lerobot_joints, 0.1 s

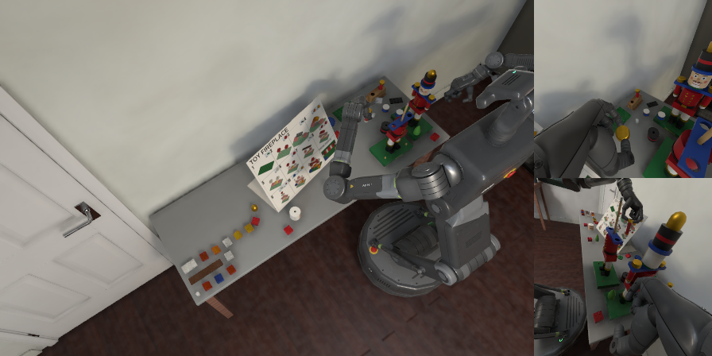R joints 16 88 -40 113 120 -48 -42, 295 -315 213, -26 20 -95, 62 79 0, 29, tips 16 17 107, 16 77 108, 6 43 74, -10 40 66, -21 39 59. L joints 44 37 -46 106 66 -64 33, 454 54 264, -23 -44 -87, -90 44 1, 12, tips 18 -28 107, 19 -64 108, 6 -45 63, -10 -42 56, -22 -42 51. Torso joints 383. Base. Camera -231 877 1684, 42 -18 -89, -54 -84 -8
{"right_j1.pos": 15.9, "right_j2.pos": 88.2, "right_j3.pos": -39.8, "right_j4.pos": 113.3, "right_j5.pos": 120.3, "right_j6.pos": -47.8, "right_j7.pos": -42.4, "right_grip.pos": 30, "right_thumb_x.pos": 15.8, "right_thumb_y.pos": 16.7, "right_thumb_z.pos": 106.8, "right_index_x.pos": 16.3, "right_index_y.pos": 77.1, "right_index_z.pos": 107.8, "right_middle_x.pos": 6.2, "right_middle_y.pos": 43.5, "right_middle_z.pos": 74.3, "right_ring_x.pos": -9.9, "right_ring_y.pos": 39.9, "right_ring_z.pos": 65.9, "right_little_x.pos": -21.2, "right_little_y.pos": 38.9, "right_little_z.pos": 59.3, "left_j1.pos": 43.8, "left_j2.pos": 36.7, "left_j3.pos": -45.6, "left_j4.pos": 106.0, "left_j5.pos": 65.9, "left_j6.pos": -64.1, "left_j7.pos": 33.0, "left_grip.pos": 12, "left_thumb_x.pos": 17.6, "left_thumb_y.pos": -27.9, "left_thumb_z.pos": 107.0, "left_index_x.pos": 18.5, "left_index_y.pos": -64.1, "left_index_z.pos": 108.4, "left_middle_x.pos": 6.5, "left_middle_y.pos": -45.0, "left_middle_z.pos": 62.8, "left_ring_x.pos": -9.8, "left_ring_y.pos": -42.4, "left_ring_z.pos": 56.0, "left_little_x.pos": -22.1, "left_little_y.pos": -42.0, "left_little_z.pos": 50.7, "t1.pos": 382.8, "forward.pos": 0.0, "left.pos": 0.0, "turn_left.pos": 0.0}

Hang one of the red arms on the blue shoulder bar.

{"right_j1.pos": 15.9, "right_j2.pos": 88.2, "right_j3.pos": -39.8, "right_j4.pos": 113.3, "right_j5.pos": 120.3, "right_j6.pos": -47.8, "right_j7.pos": -42.4, "right_grip.pos": 30, "right_thumb_x.pos": 16.0, "right_thumb_y.pos": 17.5, "right_thumb_z.pos": 106.9, "right_index_x.pos": 16.3, "right_index_y.pos": 77.2, "right_index_z.pos": 107.8, "right_middle_x.pos": 6.3, "right_middle_y.pos": 43.2, "right_middle_z.pos": 74.4, "right_ring_x.pos": -9.9, "right_ring_y.pos": 40.1, "right_ring_z.pos": 65.4, "right_little_x.pos": -21.5, "right_little_y.pos": 38.8, "right_little_z.pos": 58.6, "left_j1.pos": 48.1, "left_j2.pos": 35.6, "left_j3.pos": -46.2, "left_j4.pos": 111.2, "left_j5.pos": 69.1, "left_j6.pos": -70.5, "left_j7.pos": 34.5, "left_grip.pos": 0, "left_thumb_x.pos": 18.1, "left_thumb_y.pos": -34.4, "left_thumb_z.pos": 104.4, "left_index_x.pos": 19.0, "left_index_y.pos": -56.8, "left_index_z.pos": 104.5, "left_middle_x.pos": 6.5, "left_middle_y.pos": -45.0, "left_middle_z.pos": 62.8, "left_ring_x.pos": -9.9, "left_ring_y.pos": -42.6, "left_ring_z.pos": 55.9, "left_little_x.pos": -21.8, "left_little_y.pos": -42.0, "left_little_z.pos": 50.6, "t1.pos": 382.9, "forward.pos": 0.1, "left.pos": 0.1, "turn_left.pos": 0.0}
